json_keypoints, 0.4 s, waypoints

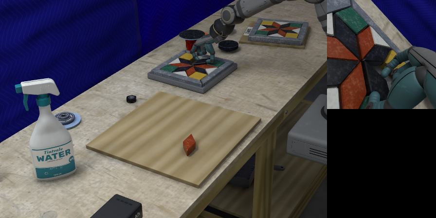R 573 -13 32, 1 3 -100, 100 -4 1, 18, tips 13 18 91, 15 58 92, 5 38 53. Base. Camera -273 1466 802, 50 -72 -49, -83 -55 -4
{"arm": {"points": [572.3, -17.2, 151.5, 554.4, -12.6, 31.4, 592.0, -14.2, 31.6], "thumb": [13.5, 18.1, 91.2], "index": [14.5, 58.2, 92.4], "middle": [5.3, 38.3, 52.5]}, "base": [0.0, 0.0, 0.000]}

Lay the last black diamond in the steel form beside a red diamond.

{"arm": {"points": [573.2, -18.2, 150.2, 562.1, -12.9, 30.3, 584.2, -14.0, 30.2], "thumb": [13.5, 24.1, 89.2], "index": [15.5, 51.2, 89.4], "middle": [5.3, 38.3, 52.4]}, "base": [0.0, -0.1, 0.000]}
